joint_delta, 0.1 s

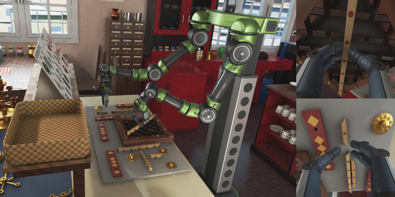R joints 13 40 57 40 -104 84, 683 -289 88, 0 0 -100, 0 -100 0, 19, tips 0 -18 145, 12 18 147, -12 17 147. L joints -23 10 103 13 -80 159, 521 12 79, -5 5 -100, 70 -71 -7, 6, tips 0 12 144, 12 -11 146, -12 -11 146. Torso joints 588. Base. Camera 961 1331 808, -31 -87 -37, -95 31 8

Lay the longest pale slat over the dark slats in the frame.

R500500500500500500499t500500500i500500500m500500500 L504502491507500504494t500484492i500514494m500515493 B500500500
